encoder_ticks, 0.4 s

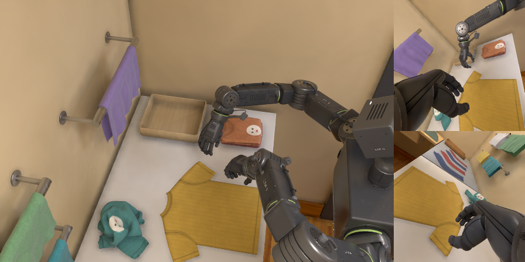R joints 56 58 -50 96 97 -72 -39, 522 -250 943, 0 1 -100, 40 92 0, 31, tips 13 18 104, 18 61 105, 3 61 105, -10 62 102, -23 63 91. L joints 141 26 -117 123 100 -41 51, 402 -25 1106, 0 0 -100, -70 71 0, 24, tips 13 -21 104, 18 -57 105, 3 -57 105, -10 -58 102, -23 -60 91. Torso joints 695. Base. Camera 395 707 2121, 13 -65 -75, -98 -19 0
2685,2713,1483,3135,3147,1229,1608,31,13,18,104,18,61,105,3,61,105,-10,62,102,-23,63,91,3655,2341,720,3445,3185,1586,2629,24,13,-21,104,18,-57,105,3,-57,105,-10,-58,102,-23,-60,91,695,0,0,2048

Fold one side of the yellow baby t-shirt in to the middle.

2719,2681,1419,3052,3186,1230,1489,31,13,17,104,18,61,105,3,61,105,-10,62,102,-23,63,91,3562,2240,696,3454,3025,1698,2675,24,13,-21,105,18,-57,105,3,-58,105,-10,-58,102,-23,-60,92,695,0,0,2048
